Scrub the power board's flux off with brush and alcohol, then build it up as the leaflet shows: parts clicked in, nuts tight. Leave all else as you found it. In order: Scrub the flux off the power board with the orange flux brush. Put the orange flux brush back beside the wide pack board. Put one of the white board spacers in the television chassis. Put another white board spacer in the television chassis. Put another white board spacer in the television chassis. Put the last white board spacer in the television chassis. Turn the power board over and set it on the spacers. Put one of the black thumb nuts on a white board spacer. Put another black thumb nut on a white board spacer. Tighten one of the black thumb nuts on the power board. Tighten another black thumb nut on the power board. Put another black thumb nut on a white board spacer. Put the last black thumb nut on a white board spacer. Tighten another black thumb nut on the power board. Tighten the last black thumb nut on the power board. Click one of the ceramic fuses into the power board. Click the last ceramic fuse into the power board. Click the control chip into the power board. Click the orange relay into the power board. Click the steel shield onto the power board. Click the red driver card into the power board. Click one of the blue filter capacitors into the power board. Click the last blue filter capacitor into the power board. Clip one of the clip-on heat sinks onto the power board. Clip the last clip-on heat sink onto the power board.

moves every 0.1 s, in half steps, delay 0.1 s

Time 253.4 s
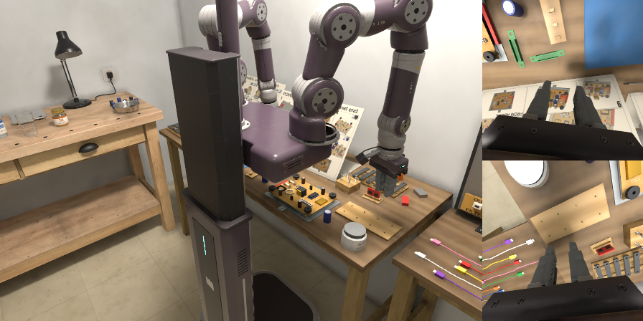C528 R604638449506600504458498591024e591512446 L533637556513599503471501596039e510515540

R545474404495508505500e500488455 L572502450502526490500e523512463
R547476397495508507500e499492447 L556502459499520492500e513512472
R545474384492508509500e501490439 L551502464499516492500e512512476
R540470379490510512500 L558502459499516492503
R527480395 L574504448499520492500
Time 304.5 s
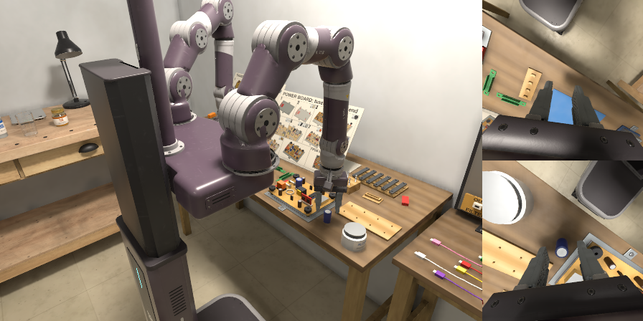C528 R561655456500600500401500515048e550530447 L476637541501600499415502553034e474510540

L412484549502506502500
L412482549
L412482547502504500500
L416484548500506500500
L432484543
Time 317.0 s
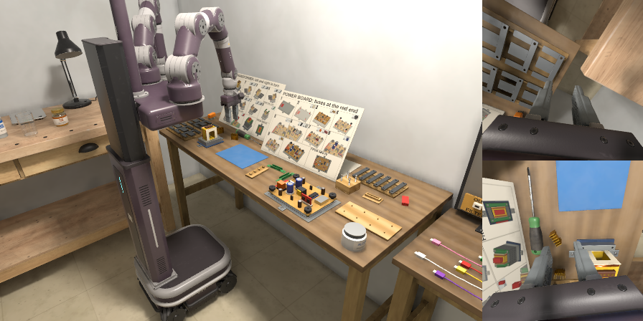C528 R481643627499600499440499420038e470525596 L390632685500600499419500558034e389507672

R505568531502448498500
R503556519502466498500
R501540506502486498500
R500520498
hold
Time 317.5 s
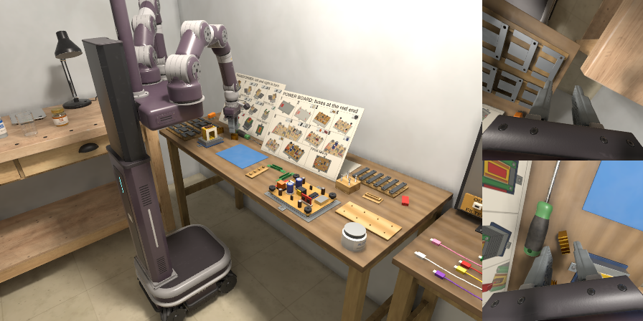C528 R482657632500600500464500407038e471538601 L390632685500600499419500558034e389506672

hold
hold
R501512496500500500495
R501528494500498502491
R501532494
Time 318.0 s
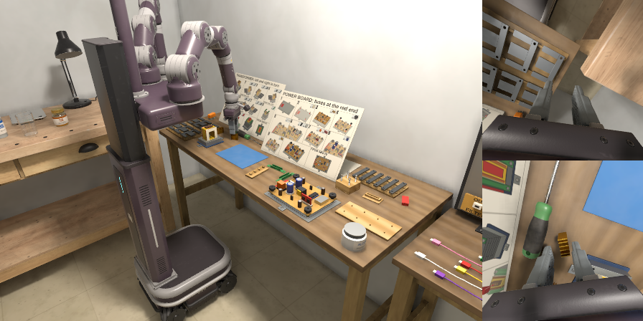C528 R482660631500600500464500407029e471541602 L390632685500600499419500558034e389507672

R501526494
R499514494
R499504496
hold
R500498498502500500472
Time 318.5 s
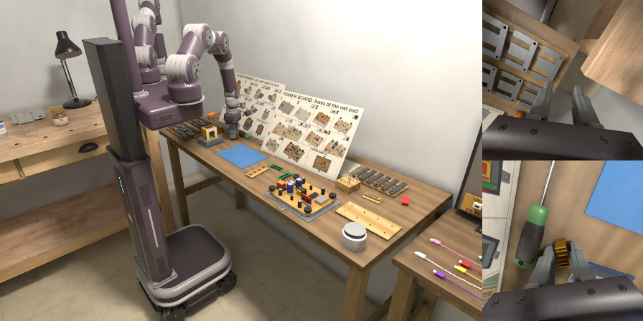C528 R482664631500600500464500407029e472544602 L390632685500600499419500558034e389507672

hold
hold
hold
R498494498
R500470498
R501442496
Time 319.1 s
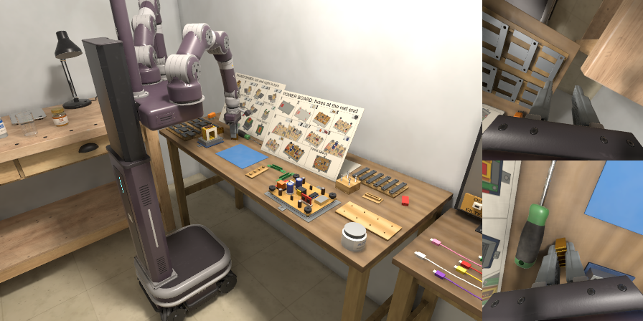C528 R482662631500600501464500407016e472542601 L390632685500600499419500558034e389507672

R506418487498502500500
R515412472498504500500
R530440442500508500500
R544474414500512500500
R552492402498514502500
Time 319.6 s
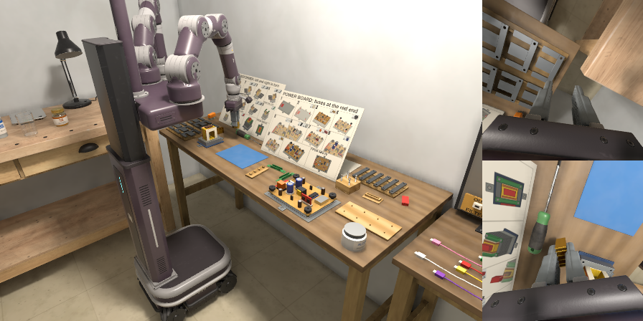C528 R487645622500600501460501408016e475525592 L390632685500600499419501558034e389507672

R554498400498516502500
R552500400498516500500
R552498400498514498500
R550498401498514500500
R552500402498514500500
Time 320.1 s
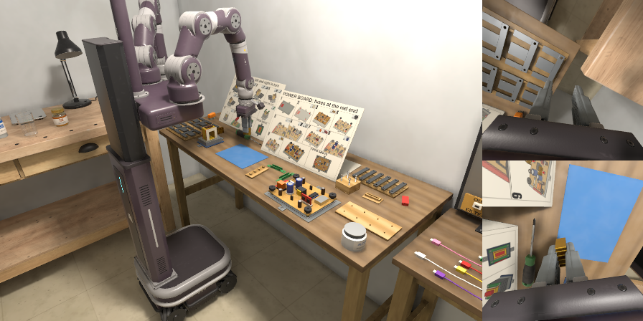C528 R502645596500600501448501415016e489521577 L390632685500600499419500558034e389507672

R554500400498514500500
R554500400498514500500
R552500400498514498500
R552500400498512498500
R552500400498512500500
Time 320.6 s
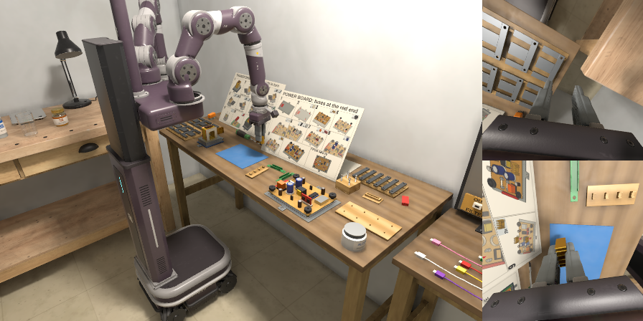C528 R517645569500600501437501422016e500521558 L390632685500600499419500558034e389507672

R554500400498512500500
R554500400498510500500
R554500400498510500500
R552500402498510500500
R552500402498510500500
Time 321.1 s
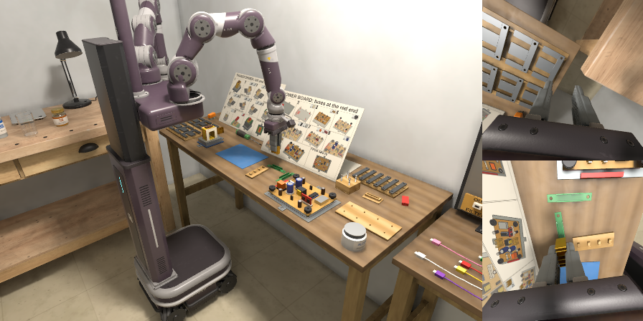C528 R532645543499600502430500429016e507524538 L390632685500600499419500558034e389507672

R554498400498508498500
R554498400498508498500
R552500400498510500500
R552500402498510500500
R554500402498508500500
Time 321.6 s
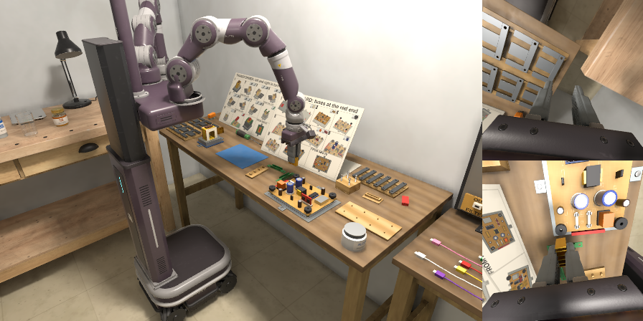C528 R547645516499600502424500435016e511530520 L391632685500600499419500558034e389507672

R549504409498508500500
R534520437498506498500
R516534466
R504526487
hold
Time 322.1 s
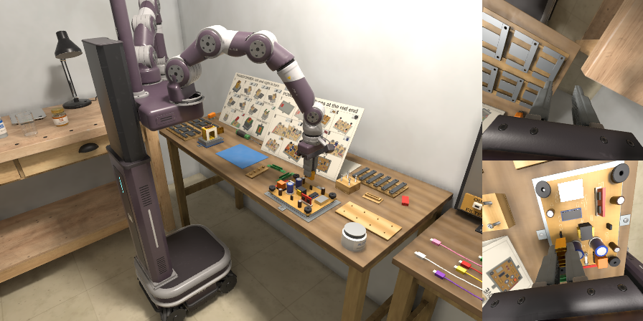C528 R556650499499600501421500439016e514540512 L391632684500600499419500558034e389507672

hold
hold
hold
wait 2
R498498502
hold
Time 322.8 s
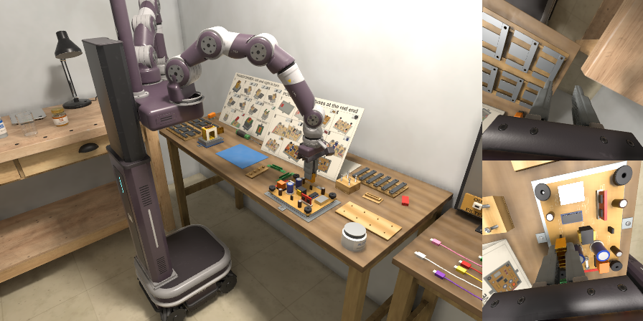C528 R556650499500600501421501439016e514540512 L391632685500600499419500558034e389507672

hold
hold
R500498498500502500500
R505498495
R507500495498502500500
R503504496
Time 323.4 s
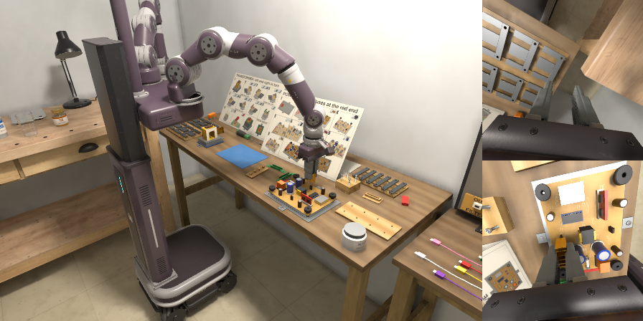C528 R557650499500600500420500440016e514540512 L391632685500600499419500558034e389507672

R498508500
R498510500
R498510500
R498510500
R498508500
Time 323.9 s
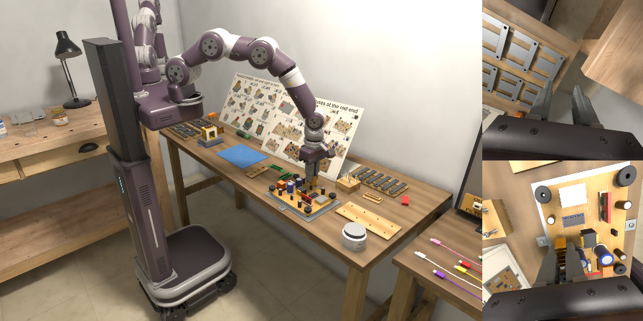C528 R557653499500600500420500440016e515543512 L391632685500600499419500558034e389507672

R498508500
R498510500
R498510500
R498508500
R498514500
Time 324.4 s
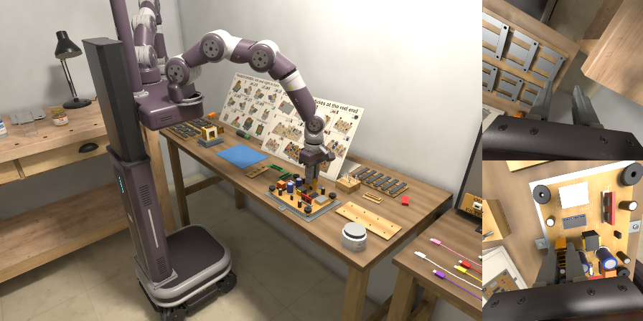C528 R557655499500600500420500440016e515545512 L390632685500600499419500558034e389507672

R498518500
R498524500
R498528500
R503502496
R500498498
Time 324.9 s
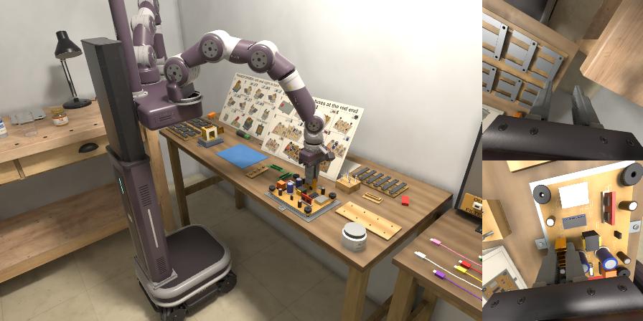C528 R557657499500600500420500440016e516546512 L390632685500600499419501558034e389507672

R500492500
hold
hold
hold
hold
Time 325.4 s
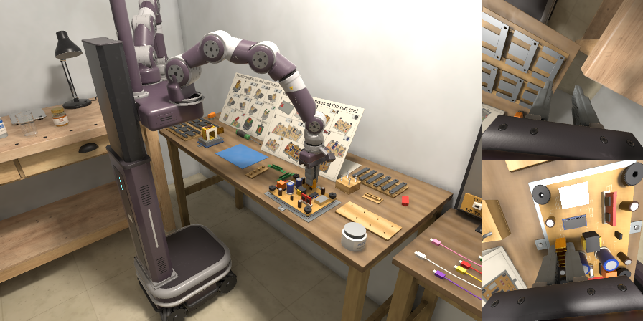C528 R558656499500600500420500440016e516545512 L390632685500600499419500558034e389507672

R498502500
R498506500
R498510500500498498500
R498510500
R498510500
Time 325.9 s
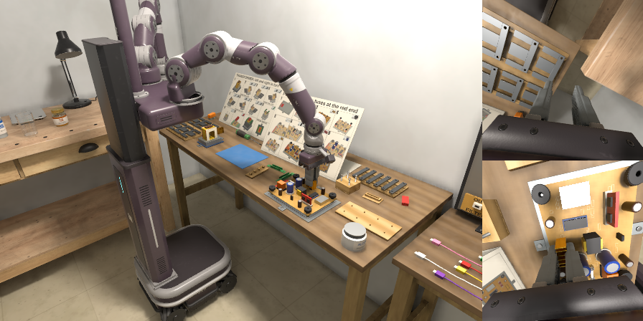C528 R558658499500600500421500439016e516547512 L391632685500600499419500558034e389507672

R498510500
R498510500
R498510500502500500500
R498514500
R498520500
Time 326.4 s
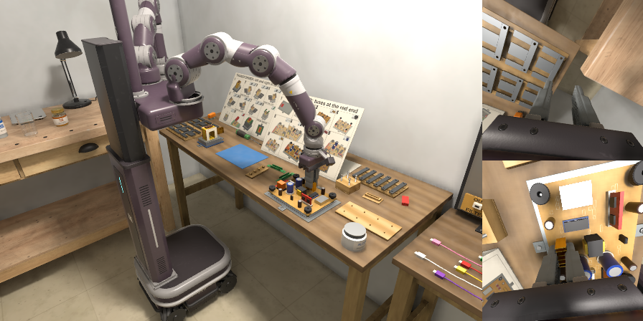C528 R558659499501600501421501439016e516549511 L390632685500600499419500558034e389507672

R498524500
R498526500500498500500
R498528500
hold
hold
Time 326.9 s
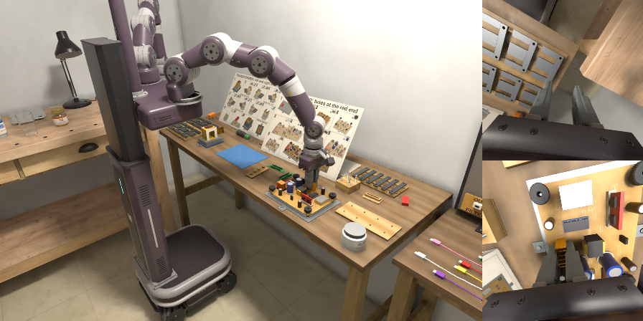C528 R557660498501600501421501439016e516550511 L390632685500600499419501558034e389507672

R498516502
R498508502500500500510
R498506502
R500494500
R498466500
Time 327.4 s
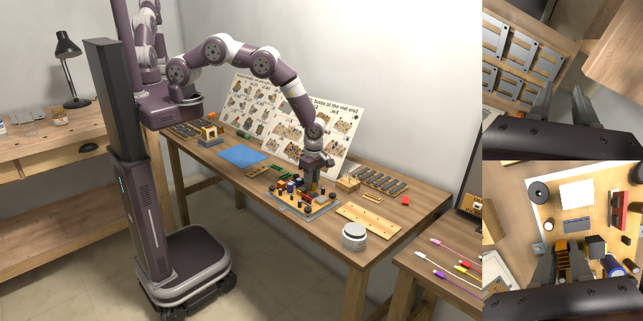C528 R558661499500600501421501439026e516549512 L391632684500600499419500558034e389507672

R493444505500500500503
R476446534
R458460566502500500504
R447478584
R441492591500502502505
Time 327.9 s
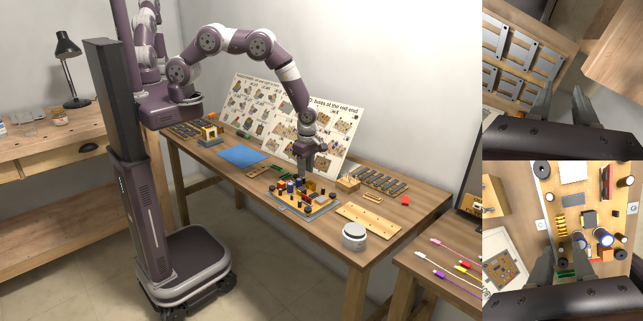C528 R550649511501600501421501439033e513534519 L391632685500600499419500558034e389507672

R441498595
R441498595502502502504
R441498593
R439500593502500500504
R439500593502502500500
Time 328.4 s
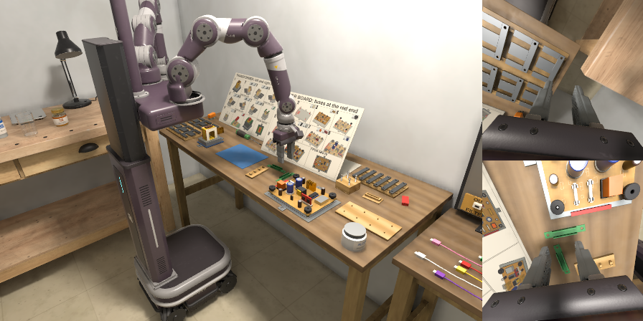C528 R533650539501600500420501440046e509527536 L391632685500600499419500558034e389507672

R441498593502502500504
R441498593
R441500593500500502503
R441500593500502502500
R443498593
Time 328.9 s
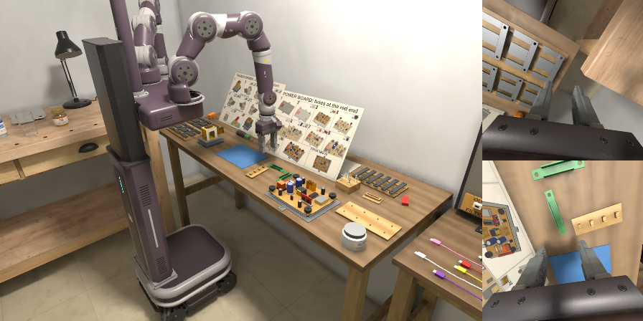C528 R518649563501600500419500441053e503525557 L390632685500600499419500558034e389507672

R443498592
R441500591502502500504
R441500591
R443500593
R443500593
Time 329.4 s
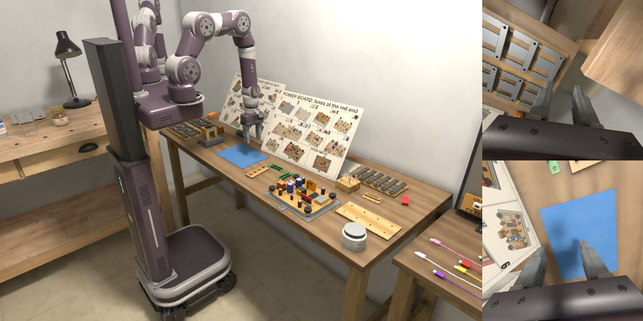C528 R503649589501600500418501442057e491525577 L390632685500600499419500558034e389507672

R443500593502502502500
R442498595
R441498593
R443500593
R443500593502502500500
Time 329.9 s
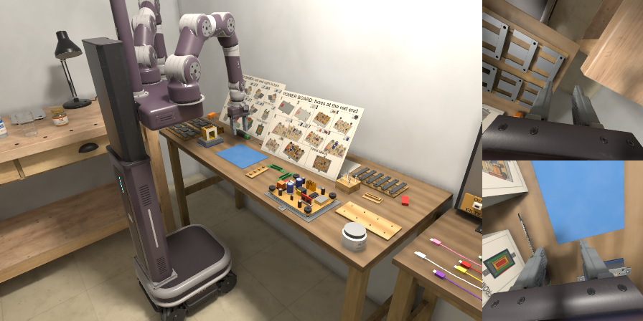C528 R487649615501600500418500443057e476527593 L390632685500600499419500558034e389507672

R443500593
R443498593
R443498593
R443500593502502502500
R446506590
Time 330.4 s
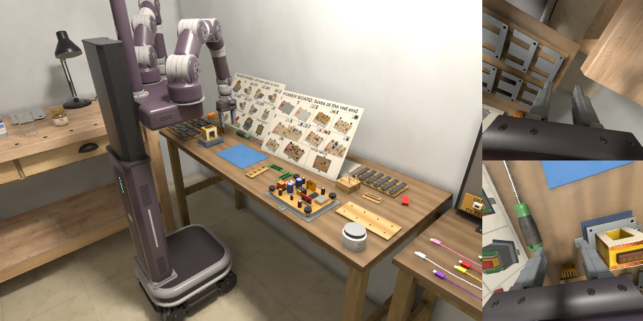C528 R471650640500600500417500444057e463534604 L390632685500600499419500558034e389506672

R451514581
R469532549
R487544518
R496530501502500500500
R500510500
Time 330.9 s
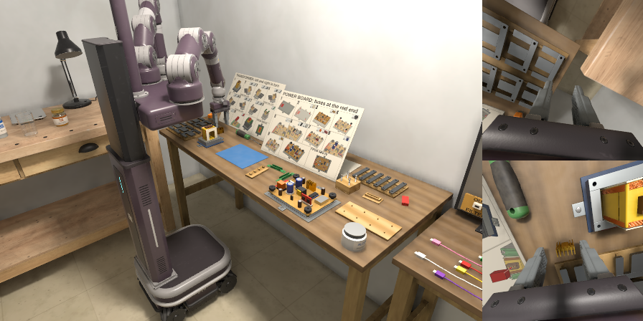C528 R464657652500600499417500444057e458545609 L390632685500600499419500558034e389506672

R500500500
hold
R498498498500500500490
R494502501
R489508504
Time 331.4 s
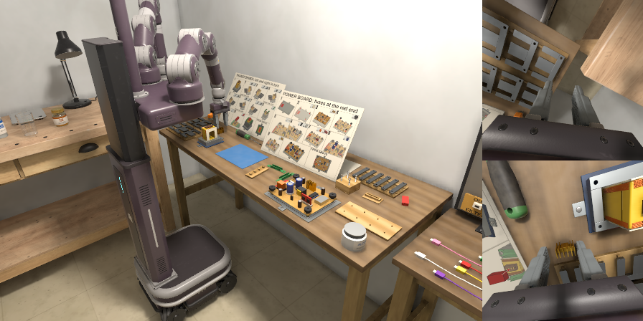C528 R464658653500600500417500444047e457546610 L390632685500600499419500558034e389506672

R491524503
R496538497
R500526498502500498500
R500508498
hold
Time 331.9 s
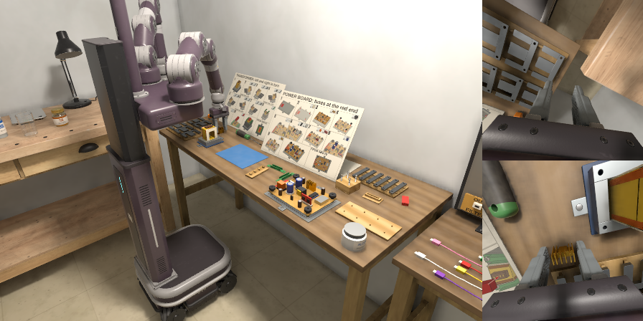C528 R463664653500600500417501444047e457552611 L390632685500600499419500558034e389506672

hold
hold
R500498498500500500460
R500498498500500500460
R501498496500500500465
hold
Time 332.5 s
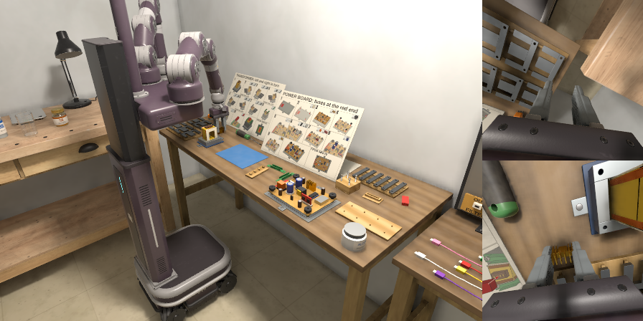C528 R463664653501600500417501444033e457552611 L390632685500600499419500558034e389506672

R498484498
R498458500
R501432494
R505412485500502500500
R515422462500508502500
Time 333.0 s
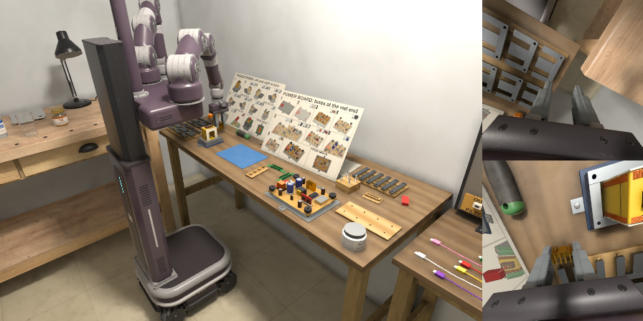C528 R463653653501600501417501444033e457539608 L390632685500600499419500558034e389507672

R529454430498516502500
R539480407498520500500
R542492400498522500500
R542496400498524500500
R540498397498524500500
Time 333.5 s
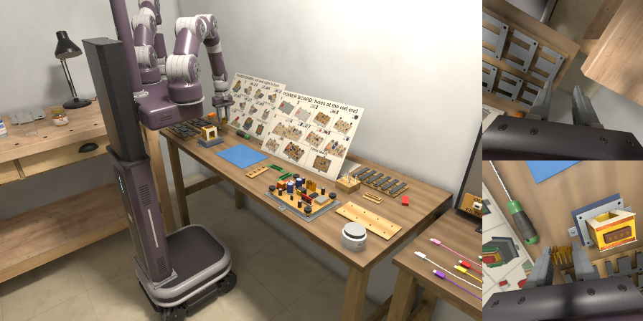C528 R472644632500600501409501459033e464525598 L390632685500600499419500558034e389507672

R540500397498522500500
R540500399498522500500
R540498399498522500500
R542498400500522500500
R542498400500522500500
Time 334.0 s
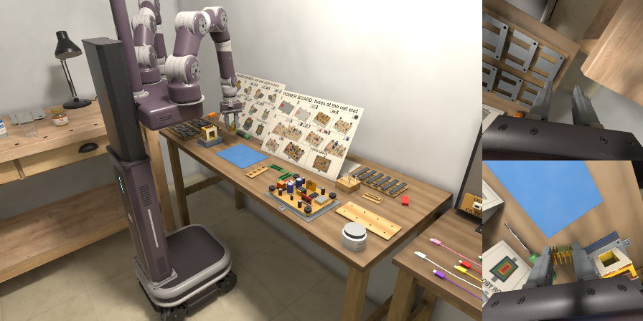C528 R483644606500600501402500479033e476520586 L390632685500600499419500558034e389507672

R540500399498522500500
R540500399498524500500e538498432 Le500500502
R542500400498524500500e527500415 Le499500504
R542498400500524500500e520502410 Le499500504
R540498399500524500500e521502414
